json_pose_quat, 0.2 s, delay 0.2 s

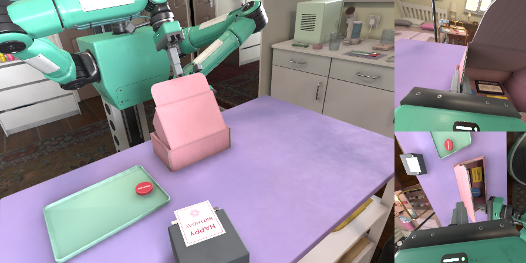R 538 -68 1066, 38 -4 -92, -91 18 -38, 0. L 568 33 903, 94 -18 -28, -19 -98 -3, 3. Base. Camera 1146 -479 1276, -69 52 -49, 64 77 -8
{"right": {"position": [0.538, -0.068, 1.066], "rotation": [0.138, -0.624, 0.757, -0.138], "gripper": 0.000}, "left": {"position": [0.568, 0.033, 0.903], "rotation": [0.047, 0.794, -0.087, 0.599], "gripper": 0.003}, "base": [0.000, 0.000, 0.000]}

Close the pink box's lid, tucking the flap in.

{"right": {"position": [0.540, -0.065, 1.046], "rotation": [0.128, -0.640, 0.744, -0.144]}, "left": {"position": [0.569, 0.034, 0.902], "rotation": [0.046, 0.795, -0.087, 0.599], "gripper": 0.004}}
